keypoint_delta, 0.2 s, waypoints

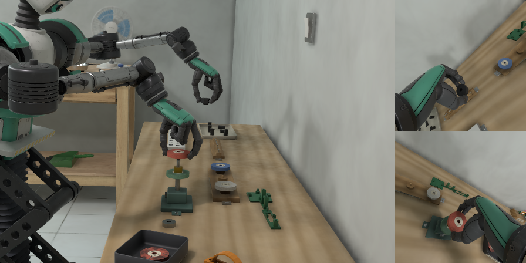R -30 349 1334, 0 100 0, 97 0 -24, 50, tips 15 11 124, 24 77 126, 6 77 126, -10 42 56, -22 42 51. L 40 285 1786, 0 100 0, -99 0 16, 26, tips 15 -24 124, 24 -65 125, 6 -65 126, -10 -43 56, -22 -42 51. Base. Camera 1282, 1 22 98, 100 -4 0

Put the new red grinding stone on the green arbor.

R500501500513500497485500504t500518498i499490499m500489498r499500500l501499501 L500500500515500498485500503t501481495i499509497m500510496r500501500l500500500 B500500500
